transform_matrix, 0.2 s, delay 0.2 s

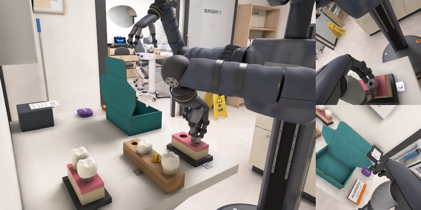R 338 -492 303, 0 0 -100, 100 0 0, 96, tips 15 -12 123, 21 106 124, 4 106 125, -13 107 122, -28 104 102. L 461 -48 75, -1 -1 -100, 95 30 -1, 16, tips 14 -30 124, 24 -62 125, 6 -60 125, -10 -43 56, -22 -41 51. Camera 912 346 346, -59 -75 -30, -79 61 2
right matrix: 0.000 1.000 -0.001 0.338 1.000 0.000 0.001 -0.492 0.001 -0.001 -1.000 0.303; gripper: 0.096; thumb: 0.015 -0.012 0.123; index: 0.021 0.106 0.124; middle: 0.004 0.106 0.125; ring: -0.013 0.107 0.122; little: -0.028 0.104 0.102
left matrix: -0.302 0.953 -0.009 0.461 0.953 0.302 -0.011 -0.048 -0.008 -0.011 -1.000 0.075; gripper: 0.016; thumb: 0.014 -0.030 0.124; index: 0.024 -0.062 0.125; middle: 0.006 -0.060 0.125; ring: -0.010 -0.043 0.056; little: -0.022 -0.041 0.051

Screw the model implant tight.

right matrix: 0.002 1.000 0.000 0.337 1.000 -0.002 0.001 -0.492 0.001 0.000 -1.000 0.303
left matrix: -0.400 0.916 0.002 0.461 0.916 0.400 -0.002 -0.047 -0.003 0.001 -1.000 0.075; gripper: 0.025; thumb: 0.014 -0.027 0.124; index: 0.024 -0.067 0.125; middle: 0.006 -0.066 0.125; little: -0.021 -0.041 0.051
